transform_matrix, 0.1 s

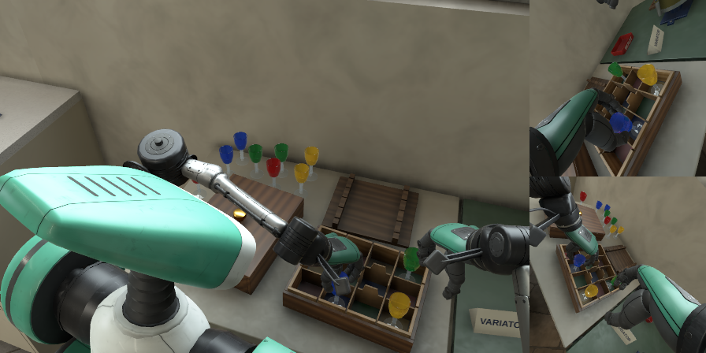R 435 -324 241, 0 0 -100, 73 69 0, 53, tips 15 13 124, 24 80 125, 7 81 125, -10 41 66, -21 39 59. L 436 -155 102, 4 2 -100, -91 42 -2, 36, tips 15 -20 124, 24 -70 125, 6 -72 125, -10 -43 56, -22 -42 50. Base. Camera -97 -338 880, 62 41 -66, 53 -85 -4
right matrix: -0.687 0.727 0.004 0.435 0.727 0.687 -0.003 -0.324 -0.005 0.001 -1.000 0.241; gripper: 0.053; thumb: 0.015 0.013 0.124; index: 0.024 0.080 0.125; middle: 0.007 0.081 0.125; ring: -0.010 0.041 0.066; little: -0.021 0.039 0.059
left matrix: -0.414 -0.909 0.036 0.436 -0.909 0.415 0.024 -0.155 -0.037 -0.023 -0.999 0.102; gripper: 0.036; thumb: 0.015 -0.020 0.124; index: 0.024 -0.070 0.125; middle: 0.006 -0.072 0.125; ring: -0.010 -0.043 0.056; little: -0.022 -0.042 0.050
base: 0.000 0.000 0.000

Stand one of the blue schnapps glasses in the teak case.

right matrix: -0.687 0.727 0.004 0.435 0.727 0.687 -0.003 -0.324 -0.005 0.001 -1.000 0.240; index: 0.024 0.081 0.125; little: -0.021 0.039 0.060
left matrix: -0.414 -0.909 0.037 0.436 -0.909 0.415 0.024 -0.155 -0.037 -0.023 -0.999 0.104; gripper: 0.044; thumb: 0.015 -0.014 0.124; index: 0.024 -0.077 0.125; middle: 0.006 -0.078 0.125; ring: -0.010 -0.042 0.057; little: -0.022 -0.041 0.051
